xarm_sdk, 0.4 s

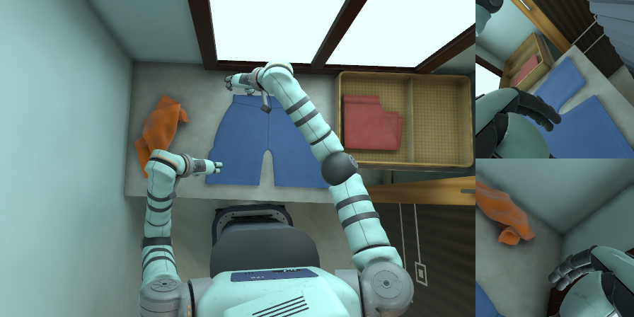R 601 42 934, 0 0 -100, 39 92 0, 47, tips 13 10 105, 18 69 106, 3 70 105. L 356 158 930, 0 0 -100, -9 100 0, 48, tips 12 -9 104, 18 -69 105, 4 -70 105. Base. Camera 268 73 1989, 11 -1 -99, -6 -100 0
right.set_servo_cartesian([601.4, 41.5, 934.4, 179.8, -0.3, 156.8])
right.set_gripper_position(498)
right.move_thumb(12.9, 9.6, 104.5)
right.move_index(17.6, 69.3, 105.6)
right.move_middle(3.5, 69.6, 105.3)
left.set_servo_cartesian([356.4, 157.5, 930.3, 179.8, -0.2, -174.7])
left.set_gripper_position(507)
left.move_thumb(12.3, -9.0, 104.5)
left.move_index(17.7, -69.3, 105.5)
left.move_middle(3.6, -70.0, 105.3)
base.move(0.0, 0.0, 0.0)

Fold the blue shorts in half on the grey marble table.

right.set_servo_cartesian([601.9, 43.3, 899.1, 180.0, -0.4, 153.5])
right.set_gripper_position(502)
right.move_thumb(13.0, 9.3, 104.6)
right.move_index(17.6, 69.5, 105.6)
right.move_middle(3.5, 69.7, 105.3)
left.set_servo_cartesian([358.1, 157.2, 895.3, 180.0, -0.4, -168.9])
left.set_gripper_position(509)
left.move_thumb(12.3, -8.7, 104.5)
left.move_index(17.7, -69.9, 105.8)
base.move(0.1, 0.0, 0.0)
